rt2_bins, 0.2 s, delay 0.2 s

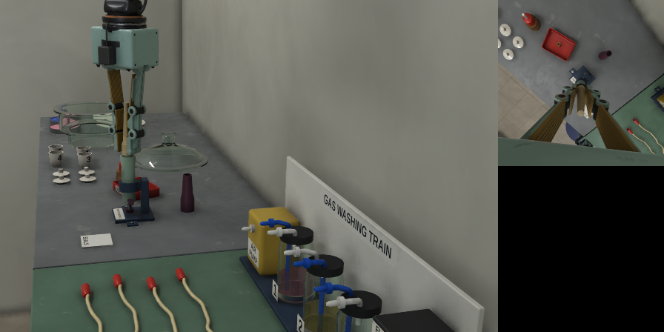R 560 -466 172, 0 0 -100, -78 -62 0, 23. Camera -845 -320 526, 92 -27 -28, -28 -96 2

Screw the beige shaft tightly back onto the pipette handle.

0 128 128 128 129 128 82 253
